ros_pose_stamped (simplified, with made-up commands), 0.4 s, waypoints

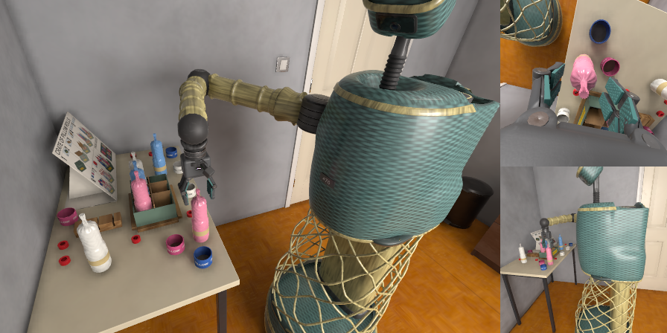R 543 -212 203, 1 0 -100, 100 -9 1, 72. Base. Camera 743 433 737, -44 -72 -54, -87 49 5
pose: {position: {x: 0.5426, y: -0.2119, z: 0.2028}, orientation: {x: 0.739, y: 0.674, z: 0.003, w: 0.001}}
gripper: {position: 0.0722}
base: {forward: 0.0000, left: 0.0000, turn_left: 0.000}

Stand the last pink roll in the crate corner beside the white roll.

pose: {position: {x: 0.5427, y: -0.2126, z: 0.1663}, orientation: {x: 0.739, y: 0.674, z: 0.003, w: 0.000}}
gripper: {position: 0.0582}
